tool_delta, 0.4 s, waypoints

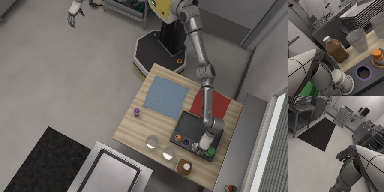R -435 1367 1139, 0 100 0, -61 0 -79, 104, tips 9 -10 133, 25 112 135, 6 113 135, -11 113 131. L 423 1484 226, -3 100 -7, 44 7 89, 45, tips 13 -15 134, 25 -75 136, 7 -76 136, -11 -69 131. Base. Camera 1578, 4 93 37, 100 -4 0

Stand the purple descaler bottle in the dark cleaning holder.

R500500500t500500500i500500500m500500500r500500500 L564504463500501509522t499507500i500484500m500485500r500479500 B500500500
